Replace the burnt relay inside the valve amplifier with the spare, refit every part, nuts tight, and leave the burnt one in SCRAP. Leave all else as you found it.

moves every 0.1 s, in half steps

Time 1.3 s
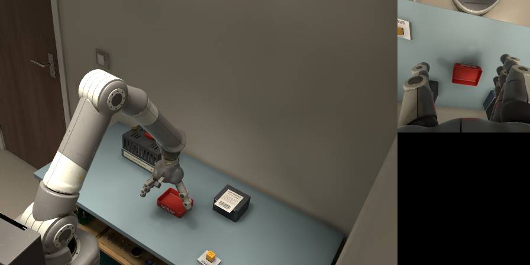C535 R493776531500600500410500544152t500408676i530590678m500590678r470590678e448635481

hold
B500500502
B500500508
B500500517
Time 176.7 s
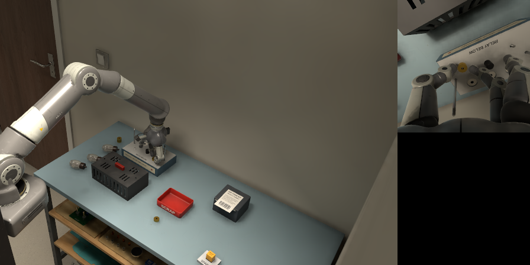C535 R474796616498600506463493593026t500473676i530595676m500522678r470595676e412671561

R500500498500608500500e458500529
R498500498500608500500i500510495m500502500r500510495
R498502500500608500500i500516491m500503500r500516491
R500502500500608500500i500515492m500502500r500515492
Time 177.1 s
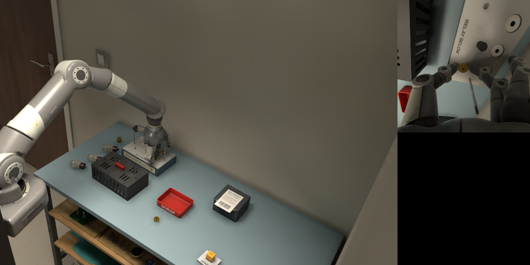C535 R474796616503600506544493590029t500472676i530606670m500524678r470606670e403672567

R500502500500600500500i500509495r500509495e455522534
R500502500500584500500
R498500502500558500500
R500500500500526500500
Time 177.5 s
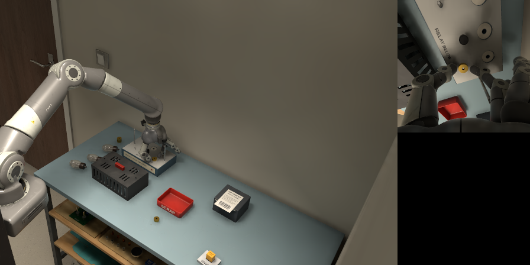C535 R474796616506600504584493554029t500473676i530612667m500525678r470612667e396676573

R500502500
Ri500501499r500501499
hold
Rt500504500i500512490m500496500r500512490
hold
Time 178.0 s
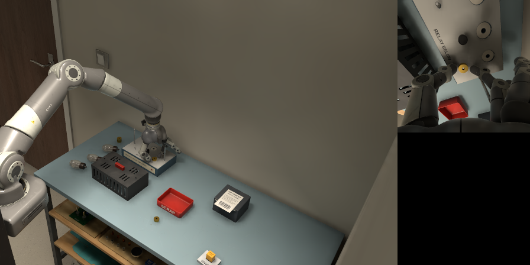C535 R474796616505600504584493553028t500473676i530615664m500524678r470615664e395676573

Rt500504500
Rt500501500m500499500
Rt500504499i500499501m500495498r500499501
Rt500507498i500495504m500489497r500495505
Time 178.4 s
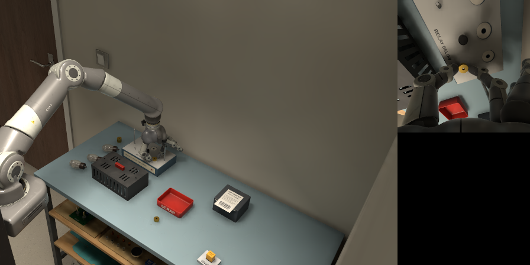C535 R474796616505600504584493553020t500477675i530623658m500520677r470623658e395676573

Rt500509497i500492506m500486495r500492506
Ri500492506m500488496r500492506
R500500500500482498500t500508497i500492506m500488496r500492506
R500500500500452498500i500492505r500492505
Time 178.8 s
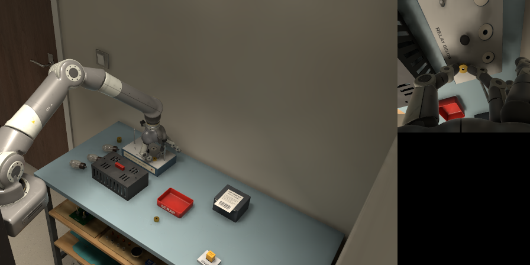C535 R474796616506600504578493562017t500478675i530613665m500518677r470614666e396675573

R500500498500422500500i500492505r500492505
R500500498500402502500i500492505r500492505
R502500500500394500500i500494504r500492505
R500500500500390500500i500494504r500492505e542492471
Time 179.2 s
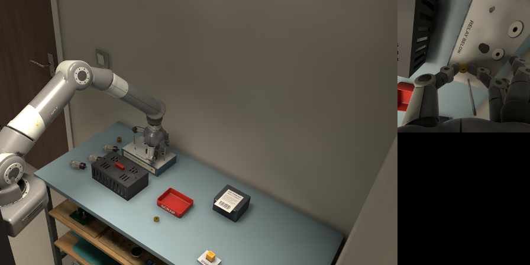C535 R473796616501600507515493599017t500478675i530604671m500518677r470603672e405671566

R500500500500390500500i500493504r500491504
R502500500500390500500i500493504r500493503
R502500500500390500500i500493504r500495502
R502500502500392500500
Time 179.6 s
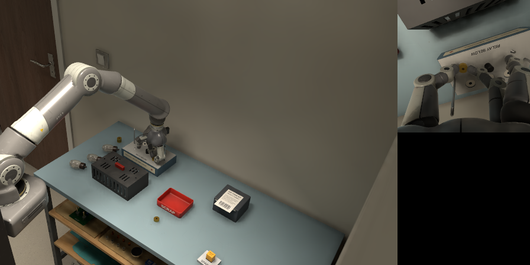C535 R473796616496600505436493576017t500478675i530596676m500518677r470595676e414671560

R500500502500400502500e528512486
R500502502500414502500
R500502502500440500500
R500500502500472500500
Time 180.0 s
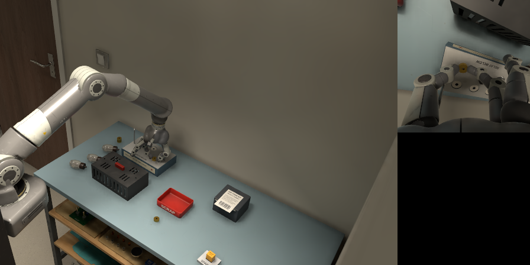C535 R474796616493600502405493530017t500478675i530595677m500518677r470595676e419673557

hold
hold
R500500502500506500500t500506498m500491497
R500498502500514500500t500502499m500497499
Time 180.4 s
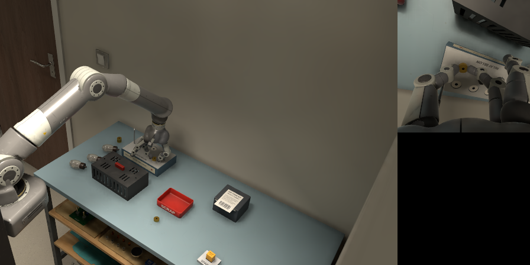C535 R474796616493600502406493532017t500478675i530595677m500518677r470595676e419673557

R500498502500538500500t500499500m500501500
R500500500500566500500t500498500m500502500
R498502500500588498500t500497500m500504500
R498502500500602500500t500497500
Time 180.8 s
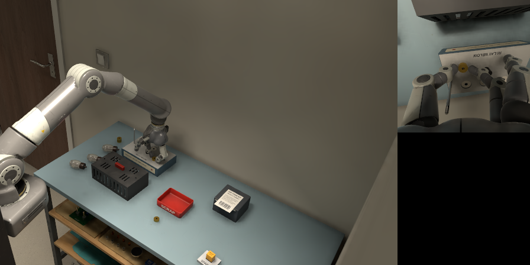C535 R474796616496600505436493576023t500475675i530595677m500521677r470595676e416671559

R498500500500608500500t500498500e460494525
R500500498500608500500t500498500
R500500500500608500500t500499500i500507496m500502500r500507497
R500500500500608500500i500517491m500503500r500515492
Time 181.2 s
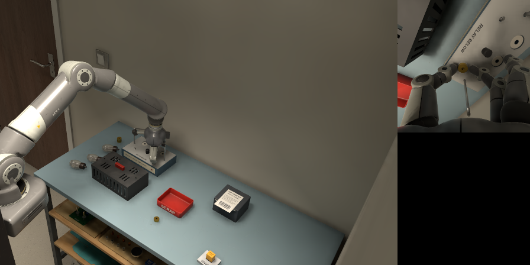C535 R474796616501600507514493599027t500473675i530598675m500523677r470599674e407671564

R498500500498608500500i500517490m500503501r500517491e451514536
R498500500498606500500i500516489r500516490
R500500502500592498500t500499501i500512491r500513491
R500502500500574498500i500510492m500501500r500510492
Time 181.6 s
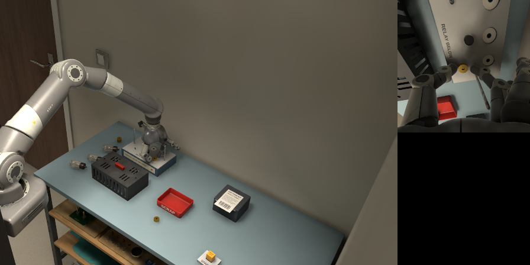C535 R474796616506600505578493563030t500472676i530618662m500525678r470619662e398674572

R500500500500542500500i500507495
Rr500503497
hold
hold
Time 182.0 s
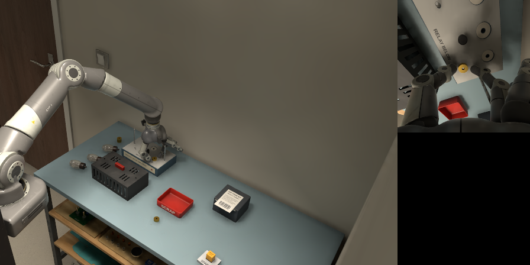C535 R474796616506600504584493553030t500472676i530624658m500526678r470623659e396676573

Rt500505500i500501499m500496500r500502498
hold
Rt500505500m500496500
Rt500501500m500499500
Rt500504498i500497502m500494498r500498502
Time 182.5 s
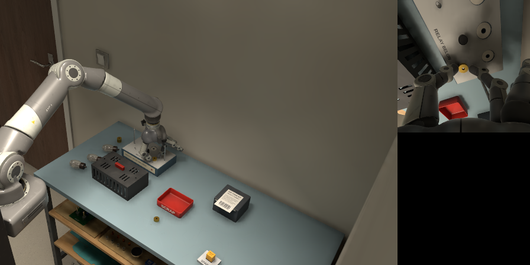C535 R474796616506600504584493554023t500476676i530625657m500522678r470624657e396676573

Rt500507497i500493506m500490496r500494505
Rt500509497i500493506m500487496r500493506
Ri500492506r500492506
R500500500500482500500t500509497i500492506r500492506
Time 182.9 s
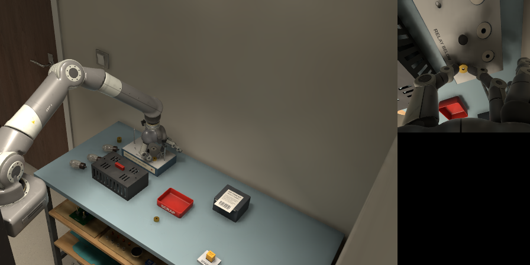C535 R474796616506600504584493554017t500478675i530617664m500518677r470617663e396676573

R500500500500452500500i500492506m500489496r500492506
R500500498500422500500t500509497i500492505r500492505e529484480
R500500498500402500500i500492505r500492505
R502500500500394500500i500492505r500492505
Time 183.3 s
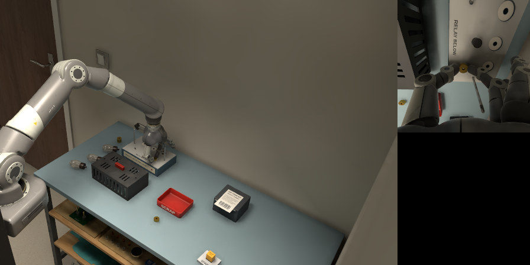C535 R473796616503600506544493589017t500478675i530607670m500518677r470607669e402672569

R502500500500392500500i500492504r500492505
R502500500500390500500r500492504
R502500500500390502500i500496502r500493503e542504475
R500500502500390502500i500495502r500495502
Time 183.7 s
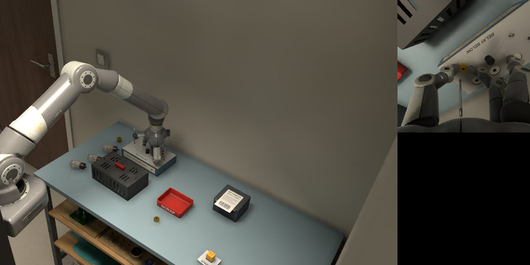C535 R474796616498600506463493593017t500478675i530599675m500518677r470598675e411671562

R500502502500390500500
R500502502500398500500
R500502502500414500500
R500500502500440500500
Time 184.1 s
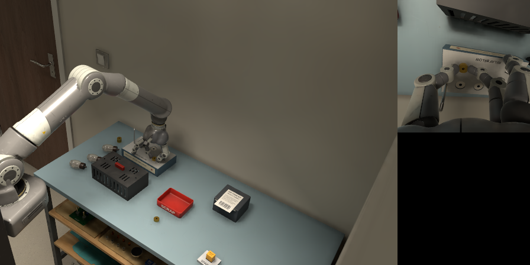C535 R474796616494600503409493541017t500478675i530594676m500518677r470596676e418672557

R500500502500474500500
hold
hold
R500500502500504500500t500507498m500491497
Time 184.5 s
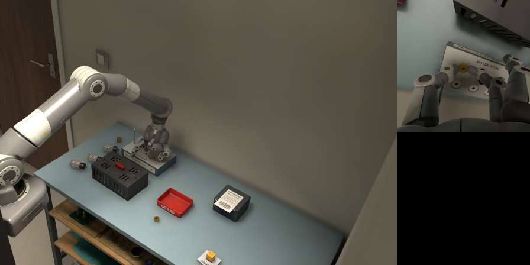C535 R474796616494600502405493530017t500478675i530594676m500518677r470596676e419673557

R500500502500512500500t500502499m500497499
R500500502500538500500t500499500m500501500
R498500502500566500500t500498500m500502500
R498500500500590500500t500497500m500503500e471492518
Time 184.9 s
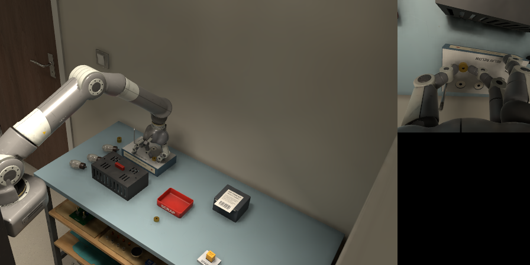C535 R474796616494600504417493555020t500476675i530594676m500520677r470596676e417672558

R498500498500604500500t500497500m500503500
R498500500500608500500
R500500500500606500500
R500500498500608500500t500499500i500514493m500502500r500513493e456502530
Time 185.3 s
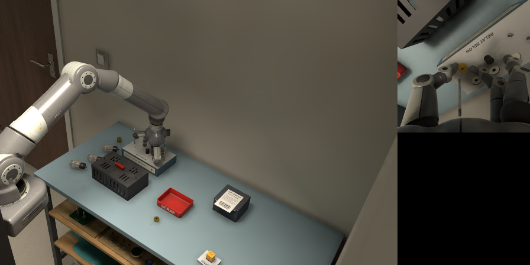C535 R474796616499600507483493598026t500474675i530594676m500522677r470596676e410671563

R498502498500608500500t500499500i500517491m500503501r500517491
R498502500500608500500t500499500i500517490r500516490
R500500500500604500500i500516489r500515490
R500500502500592500500t500498500r500511492
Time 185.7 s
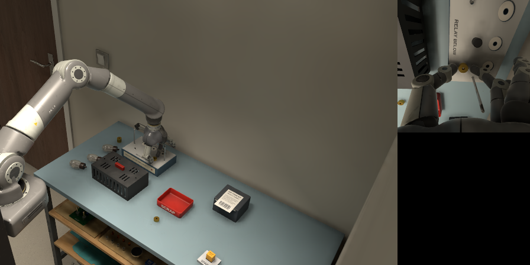C535 R474796616504600506560493579029t500473675i530615665m500525678r470615665e400673570

R498502502500574500500i500507494r500507494
R498500500500542500500i500503497r500503498e477516519
Rt500499501
Rm500501500r500504496
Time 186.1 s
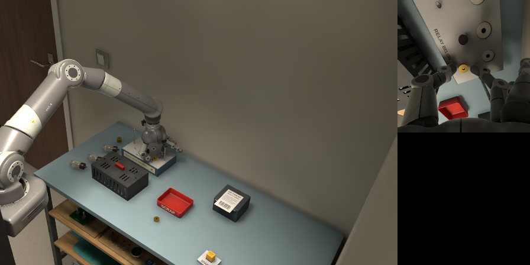C535 R474796616506600504584493553030t500472675i530622659m500525678r470621660e395676574

Ri500501499r500502498
Rt500503500i500502498m500496500r500503498
Rt500505500i500502498
Rt500505500m500495500
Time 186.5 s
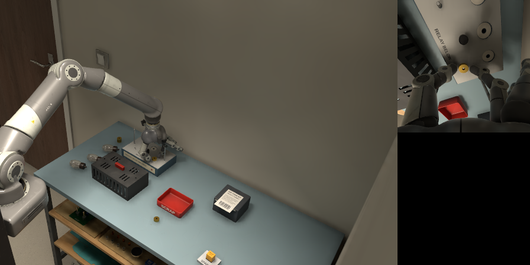C535 R473796616506600504584493554026t500474676i530624657m500523678r470625657e395676573

Rt500501500m500499500
Rt500503499i500499502m500495499r500500499
Rt500507498i500496504m500489497r500497502
R500500500500496500500t500509497i500493506m500485495r500494505
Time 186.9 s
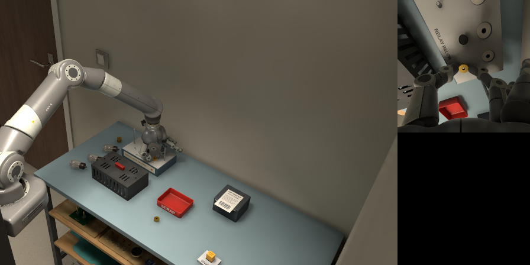C535 R474796616506600504584493554020t500477675i530623658m500520678r470619662e395676573

R500500500500468500500i500492506r500493505
R500500500500436500500t500509497i500492506m500486495r500495504
R500500500500412500500i500492506r500496503
R500500500500396500500i500492505
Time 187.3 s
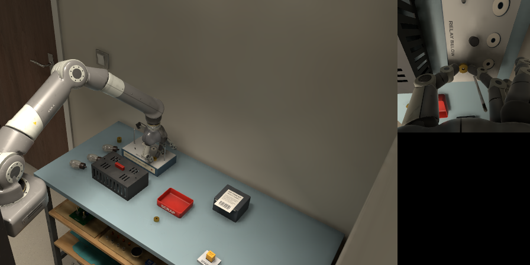C535 R474796616504600506554493584018t500478675i530613666m500519678r470610669e401673570

R500500500500390500500i500492505r500499501
R500500500500390500500i500492505
R500500500500390500500i500492505
R500500500500390500500i500492505e537504477
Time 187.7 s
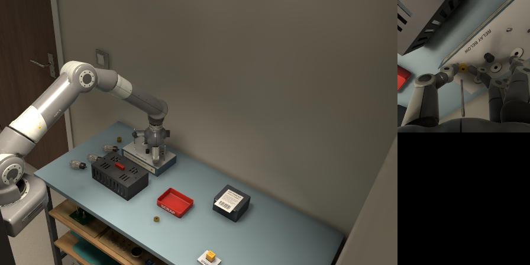C535 R473796616498600506473493596018t500478675i530603672m500518677r470608670e411670562

R500502502500392500500i500493503
R500502502500394502500
R500500502500406502500
R500500500500424500500i500498501r500499500
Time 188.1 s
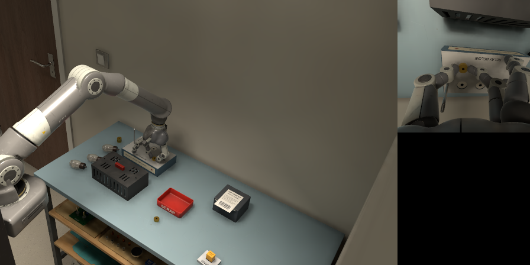C535 R474796616494600503412493548018t500477675i530596675m500518677r470608670e418672558

R500500500500458500500
Rr500498501
R500502502500500500500r500494503
hold
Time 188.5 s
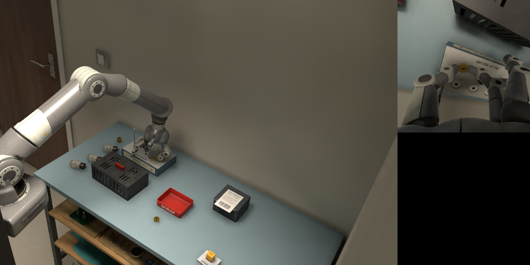C535 R474796616493600502405493530018t500477675i530595676m500518677r470605672e419673557

Rt500507498m500491497r500497502
R500500500500504500500t500502499m500497499r500503499
R500498500500512500500t500499500m500501500r500504498
R500498500500536500500t500498500m500502500
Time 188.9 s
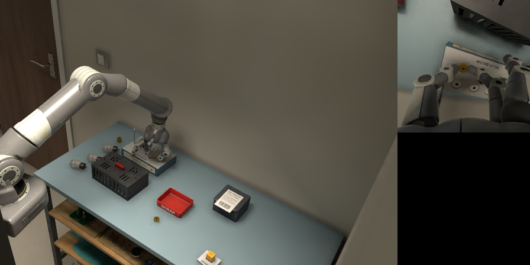C535 R474796616493600502406493534019t500476675i530595676m500519678r470605672e419673557

R500500500500564500500t500497500m500503500e480494514
R498500500500588500500t500496500m500504500
R498500500500602500500t500498500
R500500500500608500500t500499500i500509496m500503500r500506496
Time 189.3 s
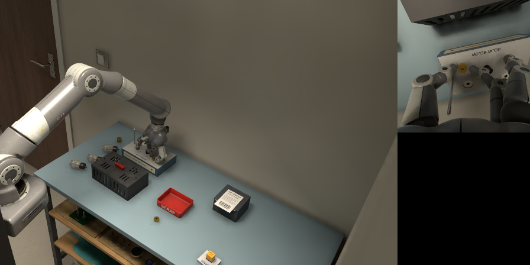C535 R473796616496600506444493583027t500473676i530595676m500523678r470606671e414671560

R500500498500608500500i500512494m500502500r500508495
R500500500500608498500t500499500i500517490m500502500r500511492e454500530
R498502500500608498500i500515490r500510492
R498502500500606500500i500515489r500508493
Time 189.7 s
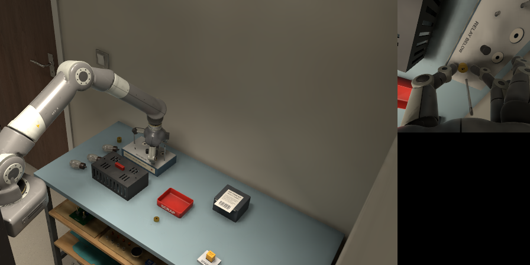C535 R474796616502600507524493597029t500473676i530612667m500525678r470615665e405671566

R500500500500604500500r500510492
R500500500500592500500e457522533
R498502500500574500500r500505496
R498500502500542500500i500502499r500503497
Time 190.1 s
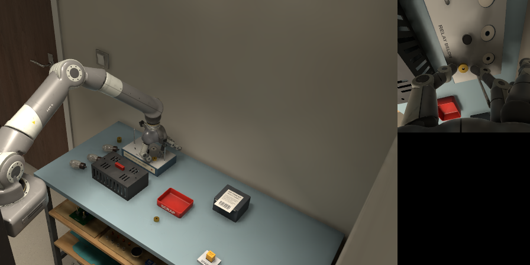C535 R474796616506600504581493558030t500473675i530621660m500526678r470622659e396675573

hold
Ri500501499r500501499
Rr500501499
R500500500500500500500t500503500i500502498m500496500r500501499
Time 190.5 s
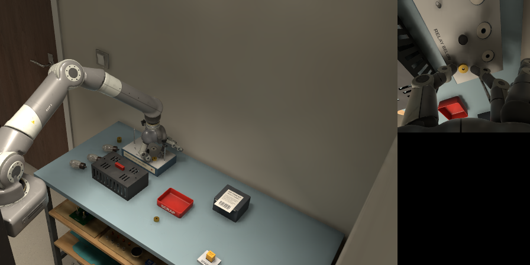C535 R474796616506600504584493554030t500472675i530622659m500526678r470624658e395676573

Rt500504500r500501499
Rm500496500
Rt500501500m500500501
Rt500502500i500499501m500496499r500499501
Rt500505499i500493506m500491497r500493506
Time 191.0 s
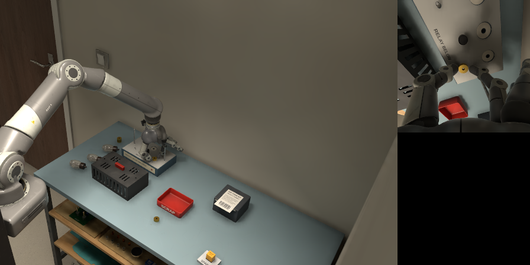C535 R474796616506600504584493553023t500476676i530624657m500522678r470624657e395676573

Rt500509497m500486495
Ri500492506r500492506
R500500500500494500500t500509497i500492506m500487495r500492506
R500500498500468500500i500492506r500492506
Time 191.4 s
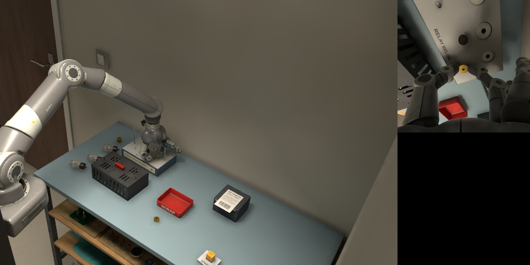C535 R474796616506600504583493555018t500477675i530615665m500519677r470615665e396676573

R500500498500436500500i500492505r500492505
R500500498500412500500i500492505m500487496r500492505
R500500498500396500500i500492505r500492505
R502500500500390500500i500492505r500492505
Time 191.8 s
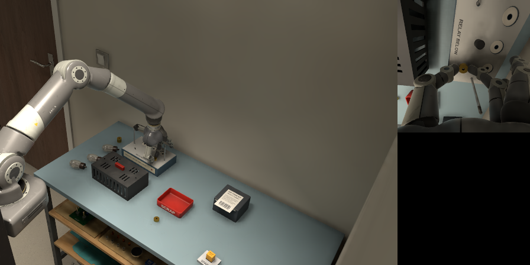C535 R473796616503600506535493594018t500478675i530605671m500519677r470605671e403671567

R502500500500392500500i500493504r500492504e542494471
R502500500500392500500
R500500500500390500500
R502500500500390502500i500498501r500497501
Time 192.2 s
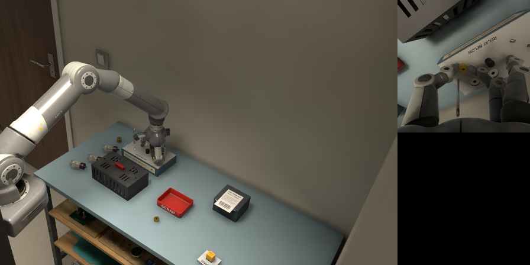C535 R473796616497600506453493588018t500477675i530599675m500519677r470597675e413670561

R502502502500394502500
R500502502500406500500e524512489
R500500502500424500500
R500500502500458500500
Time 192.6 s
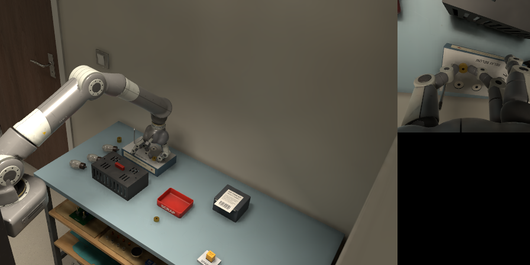C535 R474796616494600502407493536018t500477675i530598676m500519677r470595676e419673557

R500502500500486500500
hold
hold
R500500502500506500500t500507498m500491497
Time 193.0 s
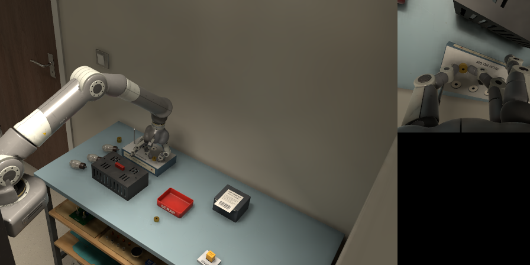C535 R474796616493600502405493530018t500477675i530598676m500519678r470595676e419673557

R500498502500514500500t500502499m500497499
R500498502500538500500t500499500m500501500
R500500500500564500500t500498500m500502500
R498500498500588500500t500497500m500504500
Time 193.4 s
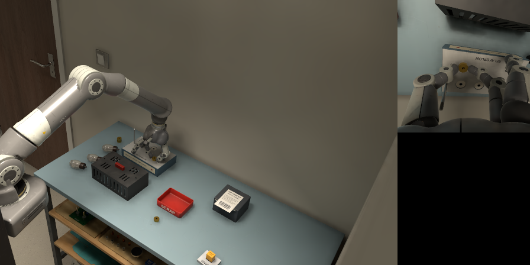C535 R474796616494600504417493555021t500476675i530598676m500520678r470595676e417672558

R498500500500602500500t500496500
R498500500500606500500m500503500e460494527
R498502498500608500500
R500500500500608500500i500512493m500502500r500513493
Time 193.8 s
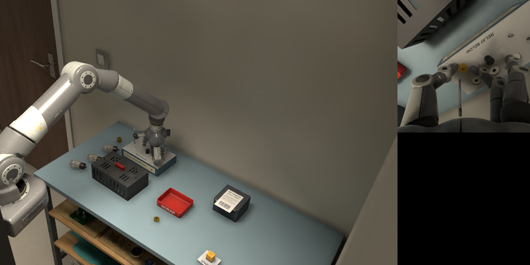C535 R473796616498600507483493598028t500473675i530597676m500523678r470595676e409671563

R500500500500608500500i500516490m500502500r500517491
R500502500500608500500i500519488r500517490
R498502500500604500500i500515489r500515490e451518536
R498500500498592500500r500511492
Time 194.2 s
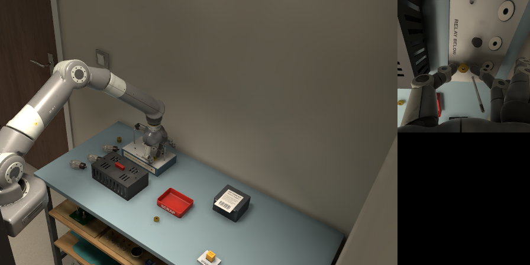C535 R474796616504600506560493579029t500473675i530619662m500525678r470615665e400673570

R500500502498574500500t500499501
R500500502500542498500i500503498r500503497
Ri500503497r500503497
R500502500500500500500i500505496
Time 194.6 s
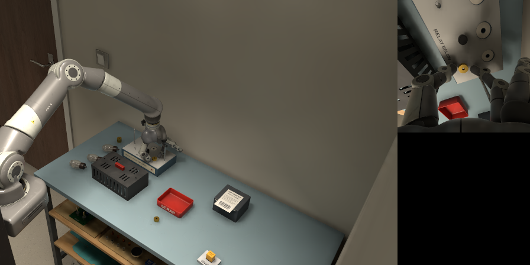C535 R474796616506600504585493553030t500472676i530619662m500525678r470621659e395676573

Ri500504496
hold
Rt500504500i500503497m500497500r500502499
Rt500505500i500502498m500496500
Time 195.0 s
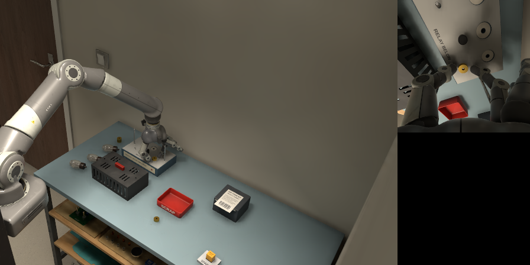C535 R474796616506600504584493553029t500472676i530623658m500525678r470624657e395676573

Rt500505500m500496500
Rt500501500m500499500
Rt500504499i500498502m500495499r500498502
Rt500507498i500495504m500490497r500495505
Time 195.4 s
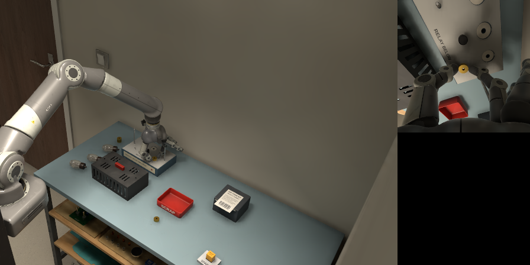C535 R474796616506600504584493553021t500476676i530623658m500520678r470624658e395676573

R500502498500494500500t500510496i500493506m500486495r500492507
R500500498500468500500t500509497i500492506r500492507
R500500498500436500500t500509497i500492506m500487495r500492506
R502500498500410500500i500492506r500492506
